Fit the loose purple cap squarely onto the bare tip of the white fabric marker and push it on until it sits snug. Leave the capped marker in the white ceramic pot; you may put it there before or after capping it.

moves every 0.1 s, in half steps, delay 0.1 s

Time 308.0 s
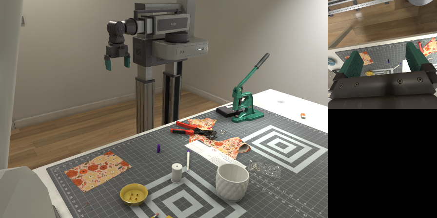C525 R443590564500600500578500563094e459541583

hold
B500495500
B500483500
B500468500
B499453500
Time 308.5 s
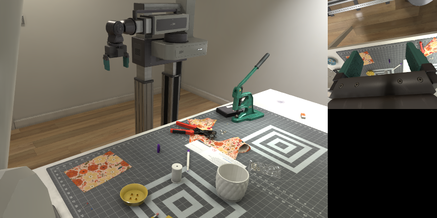C525 R438590560500600500578500563094e454541579

B499444500
B500441500
B500446500
B499455500
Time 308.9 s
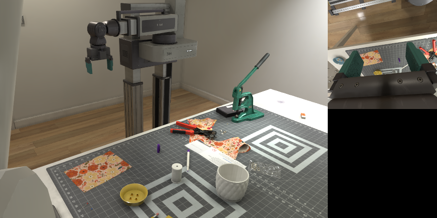C525 R420590545500600500578500563094e436541565

B500468500
B500484500
hold
hold
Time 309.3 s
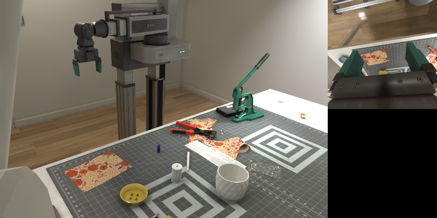C525 R413590540500600500578500563094e429541559

hold
hold
hold
hold
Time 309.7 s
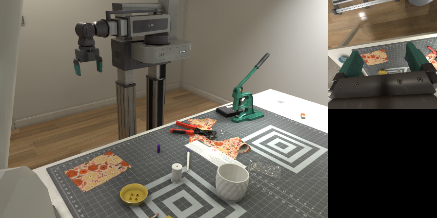C525 R413590540500600500578500563094e429541560

hold
hold
hold
hold
R500502500
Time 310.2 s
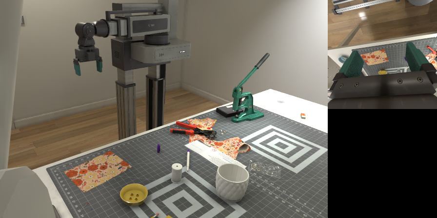C525 R413590540500600500578500563094e429541560

R500508500e500508500
R500520500e500520500
R500532500e500532500
R500544500e500540500
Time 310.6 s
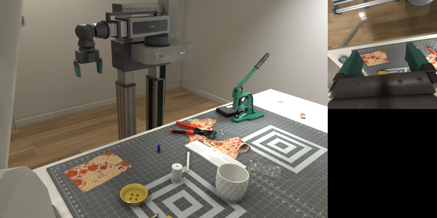C525 R413594540500600500578500563094e429545560

R500552500e500546500
R500562500e500546500
R500562500e500546500
R500560500e500546500
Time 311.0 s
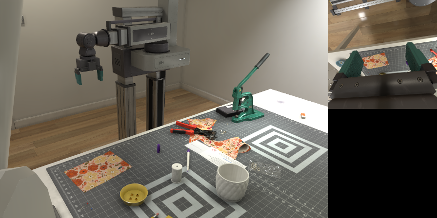C525 R413604540500600500578500563094e429555560

R500562500e500546500
R500560500e500546500
R500558500e500546500
R500562500e500546500
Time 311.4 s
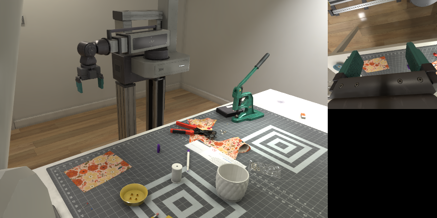C525 R413614540500600500578500563094e429565560

R500560500e500546500
R500560500e500546500
R500560500e500546500
R500558500e500546500
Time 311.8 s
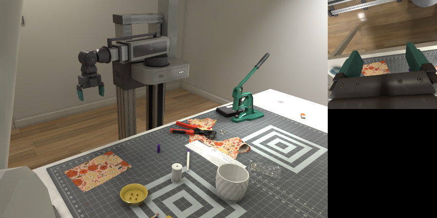C525 R413624540500600500578500563094e429575560

R500560500e500546500
R500558500e500546500
R500554500e500546500
R500548500e500546500
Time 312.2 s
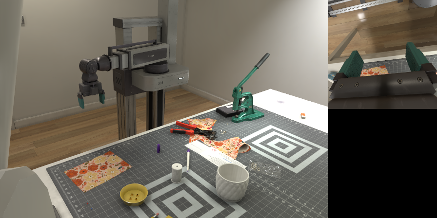C525 R413634540500600500578500563094e429585560

R500534500e500534500
hold
R500502500
hold
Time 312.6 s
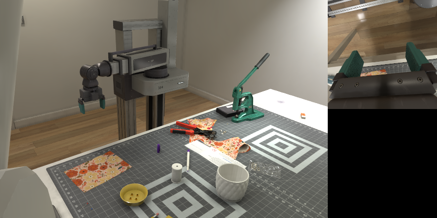C525 R413638540500600500578500563094e429589560

hold
hold
R510500480500488500460
R521500457500474500460
R538500432500458500460
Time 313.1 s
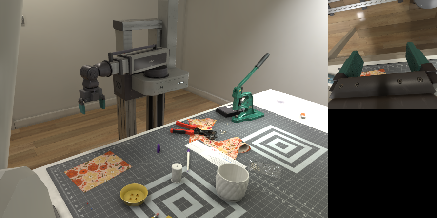C525 R415638536500600500572500569094e430589556

R551500416500446500500
R562500408500440500460
R569500407498440499460
R574500409498440499460
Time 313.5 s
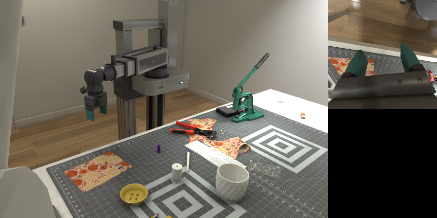C525 R427638518500600500539500592065e439589540

R580500410498440499500
R582500416500442500500
R587500418500440500500
R588500426499442497500
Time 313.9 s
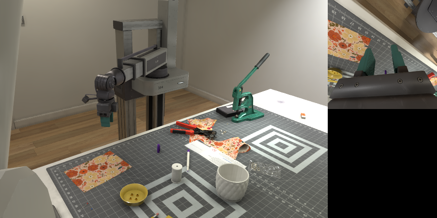C525 R443638501499600501498499600034e452589524

R594500428499444497500
R598500433498444499500
R600500438498444499500
R603500442500446500500
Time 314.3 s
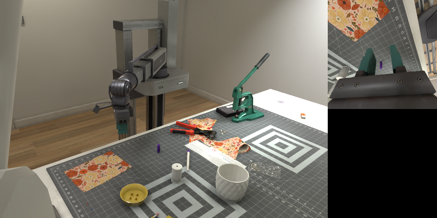C525 R463638486499600500459500591034e467589511

R603500446501448498500
R607500451499448497500
R606500457499448497500
R612500460498448499500
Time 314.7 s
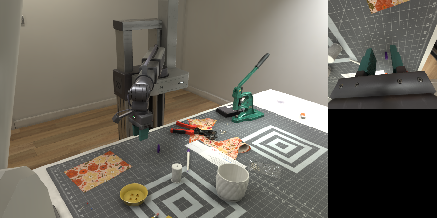C525 R484638476500600500428500570034e485589501

R613500462500448500500
R614500469500448500500
R614500474501450498500
R616500477499450497500
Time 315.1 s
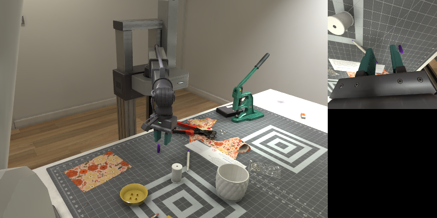C525 R508638469499600500408499539034e505589494

R612500482499454497500
R593500488500462500500
R568500494500472500500
R537500498
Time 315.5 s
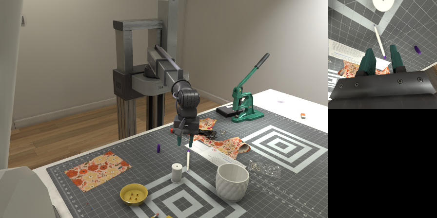C525 R527638466499600500401499512034e522589490

R512500499499496497500
hold
R498500499500500500500
hold
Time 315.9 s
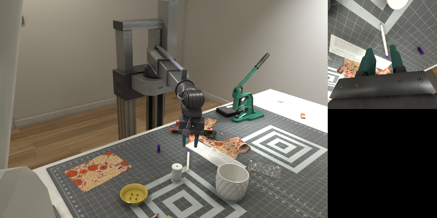C525 R529638466500600500401500510034e523589490

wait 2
R500508500e499508502
R500522500e499522502
R500538500e500536500
R500552500e500544500
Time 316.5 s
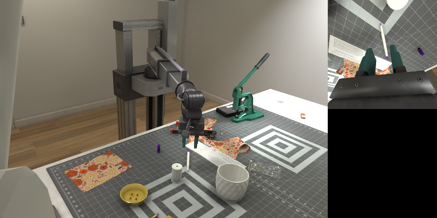C525 R529641466500600500401500510034e523593490

R500562500e500548500
R500560500e500548500
R500560500e500546500
R500560500e500546500
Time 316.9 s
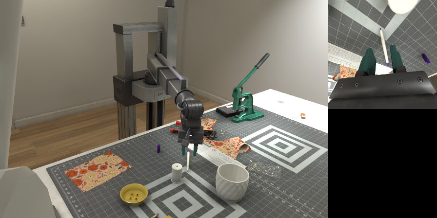C525 R529651466500600500401500510034e523603490

R500560500e500546500
R500560500e500546500
R500556500e500546500
R500548500e500546500
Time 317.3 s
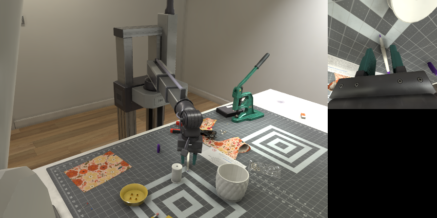C525 R529661466500600500401500510034e523613490

R500530500e500530500
hold
hold
R500500500500500500466
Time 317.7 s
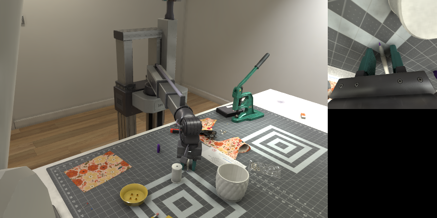C525 R529666466500600500401500510034e523617490

hold
R500500500
hold
hold
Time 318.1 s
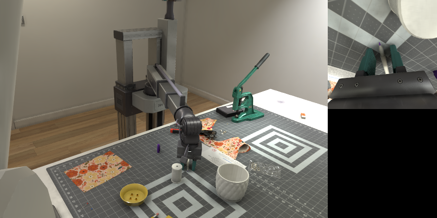C525 R529666466500600500401500510026e523617490

hold
hold
hold
hold
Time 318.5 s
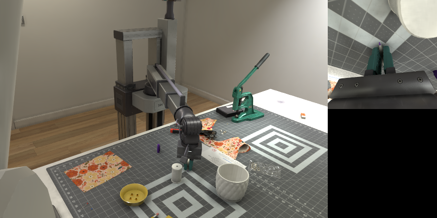C525 R529666466500600500401500510009e523617490

hold
R500496500
R500488500e500488500
R500472500e500472500
R500458500e500460500
R500446500e500452500
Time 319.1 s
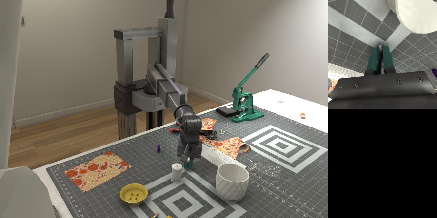C525 R529662466500600500401500510009e523612490

R500440500e500452500
R500440500e500452500
R500440500e500454500
R500440500e500454500
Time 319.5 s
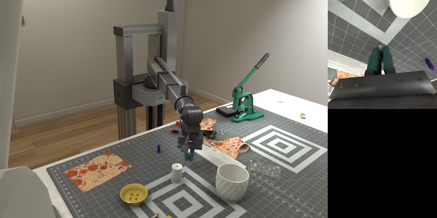C525 R529652466500600500401500510009e523602490

R500440500e500454500
R500442500e500454500
R500440500e500454500
R500440500e500454500
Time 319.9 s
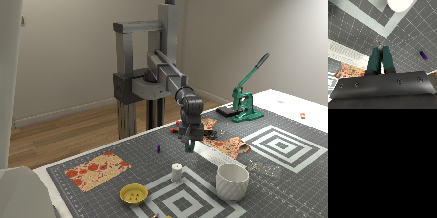C525 R529642466500600500401500510009e523592490

R500446500e500454500
R500458500e500458500
R500478500
hold
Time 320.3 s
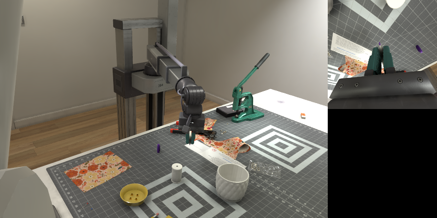C525 R528633466500600500401500510009e523584490

hold
hold
hold
R498498490497506510500
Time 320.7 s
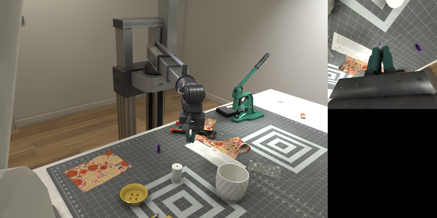C525 R528633466500600500401500510009e523584490

R496498476495516520500
R495494460490524533500
R497488447484532541500
R502480443478534545500
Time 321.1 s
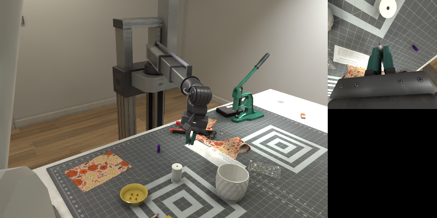C525 R528632458479598495405481526009e531584485

R504472442473534545500
R509466442470532543500
R513458442466532541500
R521454444461530539500
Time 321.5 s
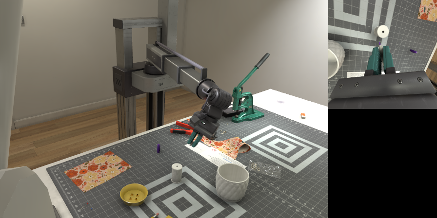C525 R529625447449585486423463553009e545584477

R525448445457528537500
R533444447453524537500
R537440449452522534500
R544436452451520531500
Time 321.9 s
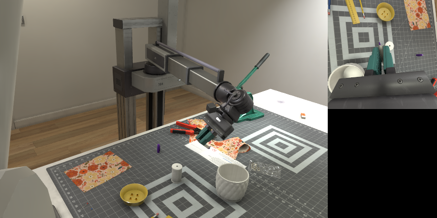C525 R535615436426562474444467576009e561584471

R549432455447516530500
R555430461446512529500
R559430467446510527500
R552440472454508522500
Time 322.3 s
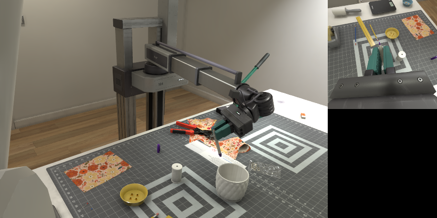C525 R546601427414535464457488590009e576584467

R541456480465504516500
R522476491480500508500
R508490497
hold
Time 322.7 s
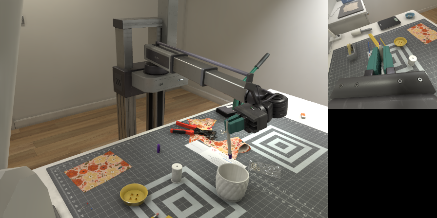C525 R552595425411522460459500591009e582584466

hold
hold
R500506500
R500518500e501518498
R500532500e501532498
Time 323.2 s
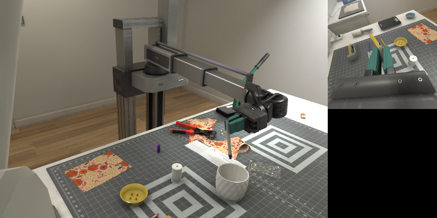C525 R551597425411523460459500591009e582586466

R500546500e501542498
R500556500e501546498
R500560500e501548498
R500556500e501546498
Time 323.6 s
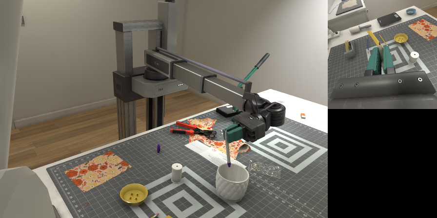C525 R551607425411524460459500591009e582595466

R500552500e501546498
R500552500e501546498
R500552500e501546498
R500550500e501546498
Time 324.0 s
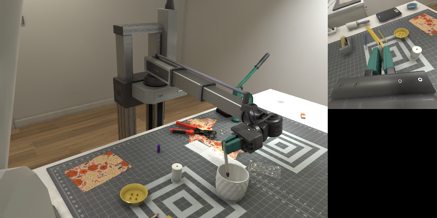C525 R551617425411524460459500591009e582605466

R500554500e501546498
R500552500e501546498
R500552500e501546498
R500550500e501546498
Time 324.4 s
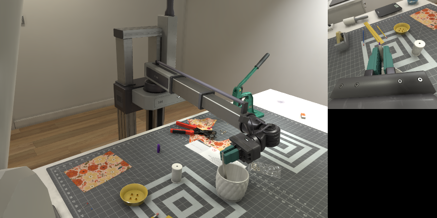C525 R551627425411524460459500591009e582615466

R502542501e503546499
R502530501e503536499
hold
hold
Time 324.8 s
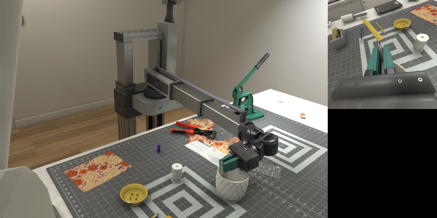C525 R552633425411523460459500591009e582622466

hold
R500500500500502500521
hold
hold
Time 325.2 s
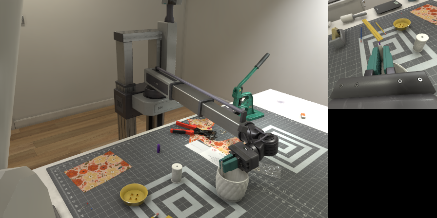C525 R552633425411523461460500592011e583622465

hold
hold
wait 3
R500496500
R500486500e499488502
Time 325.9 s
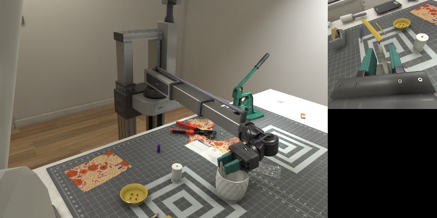C525 R552633425411523461460500592030e583622465

R500472500e499472502
R500456500e499460502
R500444500e499454502
R500438500e501452503
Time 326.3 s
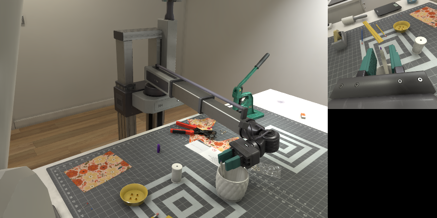C525 R552626425411522461460500592030e583614465

R500440500e499452502
R500448500e499454502
R500446500e499454502
R500448500e499454502
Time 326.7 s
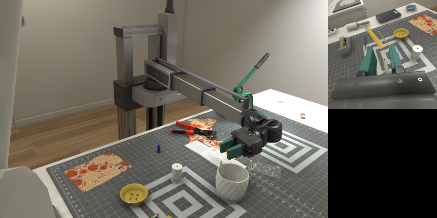C525 R552616425410521461460500592030e583604465

R500446500e499454502
R500448500e499454502
R500456500e497454501
R500468500e497462501
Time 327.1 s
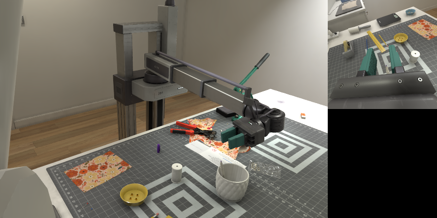C525 R552606425410521461460500592030e583594465

hold
hold
hold
hold
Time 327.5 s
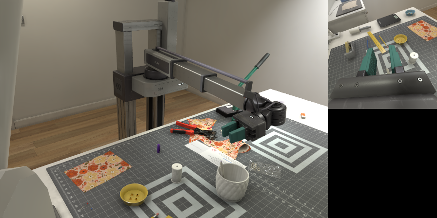C525 R552603425411523461460500592030e583592465

R496502500500500500504
R481510506504500496500
R462522514511502492500
R437536527517504484500
